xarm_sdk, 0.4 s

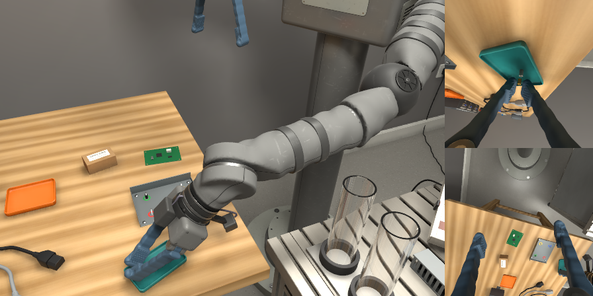R 397 -125 283, 0 0 -100, 0 100 0, 124. L 819 59 22, 54 -39 -74, 58 81 0, 10. Camera 1004 431 561, -60 -54 -59, -67 75 0
right.set_servo_cartesian([396.5, -124.7, 283.1, 180.0, 0.0, 179.9])
right.set_gripper_position(850)
left.set_servo_cartesian([818.9, 59.0, 22.2, -179.6, 41.9, 144.4])
left.set_gripper_position(67)

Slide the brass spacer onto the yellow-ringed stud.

left.set_servo_cartesian([818.7, 58.8, 25.6, -179.7, 41.9, 144.4])
left.set_gripper_position(0)
